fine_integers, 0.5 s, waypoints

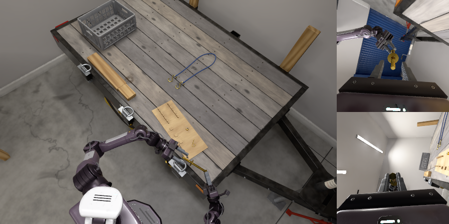R 562 -92 960, 34 82 46, 30 37 -88, 18. L 517 46 1001, 34 -91 -24, 90 38 -19, 50. Base. Camera 153 -151 2246, 35 33 -88, 74 -67 4
56177,-9165,95983,-10958,1413,-4696,1836,51688,4593,100137,9488,16860,-9765,4969,0,0,0

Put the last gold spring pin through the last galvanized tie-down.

55428,-14884,97112,-10762,2434,-6126,0,52993,9383,99261,7463,17919,-8274,4969,0,-1,-2
